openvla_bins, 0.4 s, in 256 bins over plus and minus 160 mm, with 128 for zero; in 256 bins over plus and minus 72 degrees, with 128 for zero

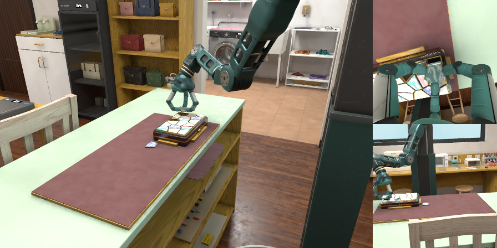R -12 -57 1231, 0 92 40, 94 -14 32, 35, tips 0 -27 136, 22 13 136, -22 12 136. Base. Camera 506, 0 -92 -40

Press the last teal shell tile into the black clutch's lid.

128 131 129 128 128 128 34 128 128 128 128 128 128 128 128 128 128 128 128
